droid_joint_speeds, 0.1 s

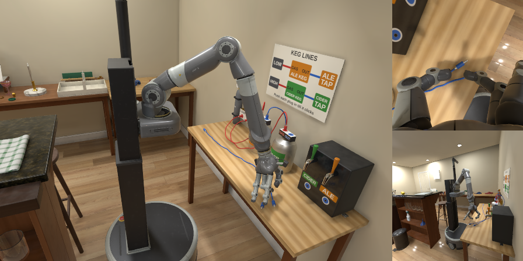R joints 26 50 -12 108 -25 -1 148, 542 -389 848, 26 -33 -91, -88 -46 -8, 24, tips 0 -25 157, 30 125 157, 0 23 160, -30 125 157. Torso joints 835. Base. Camera -102 -1112 1610, 28 84 -47, 95 -30 4

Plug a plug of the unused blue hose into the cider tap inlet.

[-0.10, 0.00, -0.01, -0.18, 0.23, 0.65, 0.15, 0.84, 0.000, 0.000, 0.000, 0.000, 0.000, 0.000, 0.000, 0.000, 0.000, 0.000, 0.000, 0.000, 0.000, 0.000, 0.000, 0.00]
